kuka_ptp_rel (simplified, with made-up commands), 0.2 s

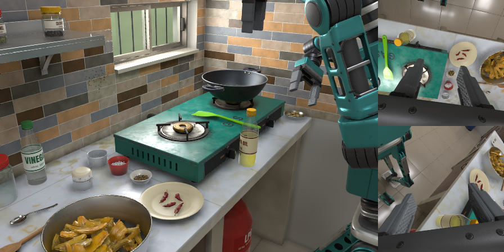R joints 104 73 -82 125 -38 69 -98, 303 -132 1083, -14 75 -64, 53 61 59, 86. L joints 160 7 -137 53 -20 115 -148, 392 118 1319, 0 0 -100, 0 100 0, 56. Torso joints 138. Camera -8 992 1428, 52 -76 -39, -82 -57 1

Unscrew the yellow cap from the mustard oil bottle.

R: PTP_REL {A1 -9.19, A2 5.93, A3 -4.14, A4 1.44, A5 4.65, A6 -11.37, A7 -6.98}
L: PTP_REL {A1 -5.25, A2 -1.85, A3 8.42, A4 -1.42, A5 -4.52, A6 -1.40, A7 6.06}
